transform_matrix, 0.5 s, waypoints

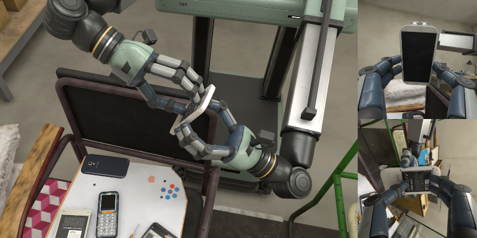R 630 -114 303, 16 85 -49, 9 49 87, 40, tips 0 -28 144, 12 30 146, -12 30 146. L 631 -101 269, -13 -85 50, -99 16 1, 58, tips 0 38 145, 12 -37 146, -12 -37 146. Camera 1014 -54 739, -61 -12 -78, -19 98 0
right matrix: -0.983 0.087 0.160 0.630 0.182 0.487 0.854 -0.114 -0.003 0.869 -0.495 0.303; gripper: 0.040; thumb: 0.000 -0.028 0.144; index: 0.012 0.030 0.146; middle: -0.012 0.030 0.146
left matrix: 0.091 -0.987 -0.131 0.631 0.497 0.159 -0.853 -0.101 0.863 0.013 0.505 0.269; gripper: 0.058; thumb: 0.000 0.038 0.145; index: 0.012 -0.037 0.146; middle: -0.012 -0.037 0.146

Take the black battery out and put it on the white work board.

right matrix: -0.983 0.087 0.160 0.629 0.183 0.486 0.855 -0.118 -0.003 0.869 -0.494 0.306; gripper: 0.026; thumb: 0.000 -0.016 0.141; index: 0.012 0.020 0.144; middle: -0.012 0.019 0.144
left matrix: 0.090 -0.987 -0.131 0.631 0.497 0.159 -0.853 -0.102 0.863 0.012 0.505 0.270; gripper: 0.043; thumb: 0.000 0.009 0.137; index: 0.012 -0.014 0.141; middle: -0.012 -0.014 0.142
